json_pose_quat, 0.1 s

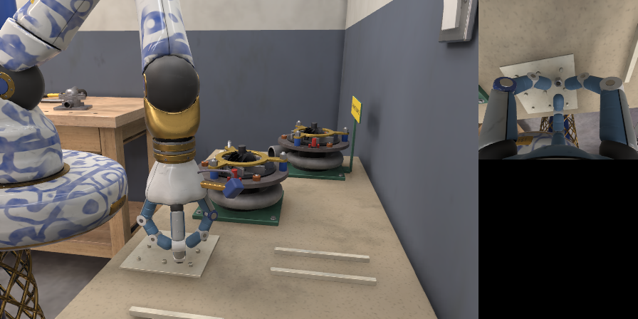R 401 -99 24, 0 1 -100, -65 -76 -1, 24, tips 0 -20 133, 17 10 133, -17 10 133. Base. Camera 580 -574 317, -17 94 -28, 98 18 1
{"arm": {"position": [0.401, -0.099, 0.024], "rotation": [0.005, -0.939, 0.343, 0.002], "gripper": 0.024, "thumb": [0.000, -0.020, 0.133], "index": [0.017, 0.010, 0.133], "middle": [-0.017, 0.010, 0.133]}, "base": [0.000, 0.000, 0.000]}

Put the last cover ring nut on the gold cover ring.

{"arm": {"position": [0.401, -0.100, 0.011], "gripper": 0.025, "index": [0.018, 0.010, 0.133], "middle": [-0.017, 0.010, 0.132]}}
